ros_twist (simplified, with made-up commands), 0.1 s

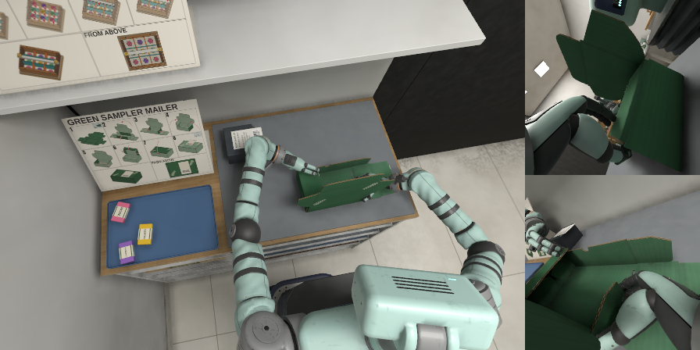R 456 -180 35, -35 86 -38, 89 18 -42, 53, tips 16 -8 102, 13 78 106, 5 37 62. L 546 -10 84, -4 -61 -79, 58 63 -52, 44, tips 12 -15 105, 17 -71 106, 4 -73 105. Base. Camera 164 220 1060, 37 -7 -93, -18 -98 0

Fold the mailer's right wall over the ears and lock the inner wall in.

right_twist: {linear: {x: 0.000, y: 0.000, z: 0.000}, angular: {x: 0.00, y: 0.00, z: 0.00}}
right_gripper: {position: 0.053}
right_thumb: {thumb_x: 0.000, thumb_y: 0.000, thumb_z: 0.000}
right_index: {index_x: 0.000, index_y: 0.000, index_z: 0.000}
right_middle: {middle_x: 0.002, middle_y: -0.002, middle_z: 0.009}
left_twist: {linear: {x: 0.010, y: 0.006, z: -0.014}, angular: {x: 0.25, y: -0.17, z: 0.19}}
left_gripper: {position: 0.023}
left_thumb: {thumb_x: 0.002, thumb_y: -0.033, thumb_z: -0.009}
left_index: {index_x: 0.000, index_y: 0.036, index_z: -0.006}
left_middle: {middle_x: 0.000, middle_y: 0.037, middle_z: -0.001}
cmd_vel: {linear: {x: 0.000, y: 0.000}, angular: {z: 0.00}}
